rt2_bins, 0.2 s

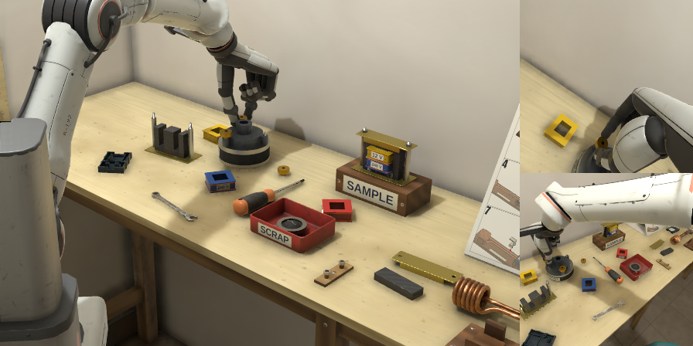R 713 -376 86, 2 1 -100, 67 -74 0, 8, tips 21 46 177, 22 88 178, 9 62 103, -14 57 91, -30 56 82. Base. Camera -1066 -262 799, 90 -8 -43, -8 -100 1

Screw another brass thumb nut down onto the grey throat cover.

0 128 128 128 129 129 81 255 128 129 128 128 127 128 128 128 125 128 128 126 128 129 126 128 128 128
